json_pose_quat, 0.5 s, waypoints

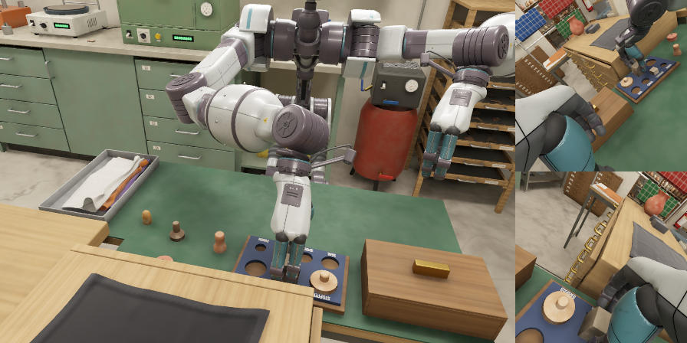R 990 22 61, 0 -1 -100, 99 -11 1, 46, tips 21 25 153, 30 91 154, 6 91 154. L 771 305 188, 0 1 -100, -94 33 0, 49, tips 21 -23 153, 30 -93 155, 6 -93 155. Camera 1501 22 576, -84 -11 -53, -15 99 3
{"right": {"position": [0.990, 0.022, 0.061], "rotation": [0.005, 0.744, 0.668, -0.001], "gripper": 0.046, "thumb": [0.021, 0.025, 0.153], "index": [0.030, 0.091, 0.154], "middle": [0.006, 0.091, 0.154]}, "left": {"position": [0.771, 0.305, 0.188], "rotation": [0.004, -0.578, 0.816, 0.003], "gripper": 0.049, "thumb": [0.021, -0.023, 0.153], "index": [0.030, -0.093, 0.155], "middle": [0.006, -0.093, 0.155]}}

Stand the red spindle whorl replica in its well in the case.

{"right": {"position": [0.990, 0.019, 0.095], "rotation": [0.005, 0.727, 0.686, 0.000], "gripper": 0.054, "thumb": [0.021, 0.020, 0.153], "index": [0.029, 0.096, 0.154], "middle": [0.006, 0.096, 0.154]}, "left": {"gripper": 0.050}}
